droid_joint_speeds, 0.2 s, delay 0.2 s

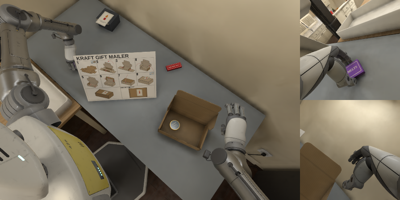R joints 112 71 -132 129 151 37 -42, 630 -190 323, 47 33 -82, 67 47 58, 69, tips 12 8 134, 25 93 136, 6 94 135, -11 94 131. L joints 38 87 -89 74 137 -71 -153, 284 661 16, 0 0 -100, 56 83 0, 47, tips 13 -17 134, 25 -80 135, 7 -80 136, -11 -81 131. Torso joints 835. Base. Camera 279 -153 1026, 21 28 -93, 78 -63 -2

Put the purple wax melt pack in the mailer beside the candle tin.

[0.00, 0.01, 0.00, 0.01, -0.01, 0.00, 0.00, 0.34, 0.000, 0.000, 0.000, 0.000, 0.000, 0.000, 0.000, 0.000, 0.000, 0.000, 0.000, 0.000, 0.28, 0.33, -0.11, 0.38, 0.02, -0.07, 0.19, 0.69, 0.000, 0.000, 0.000, 0.000, 0.000, 0.000, 0.000, 0.000, 0.000, 0.000, 0.000, 0.000, 0.001, 0.000, 0.000, 0.00]
